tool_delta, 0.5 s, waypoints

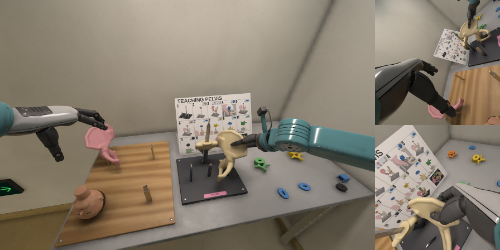R 193 375 400, -72 58 38, 69 53 50, 6, tips 15 36 124, 24 57 125, 6 57 124. L -276 234 266, -3 95 32, -57 25 -78, 96, tips 15 12 123, 23 -106 124, 6 -106 125. Base. Head -10 35. Camera 534, 0 57 82, 100 0 0

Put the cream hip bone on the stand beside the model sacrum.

R499501501500500500505t500497500i500503500m500503500 L500500500500500500470t500481501i501523501m500520500 E500500
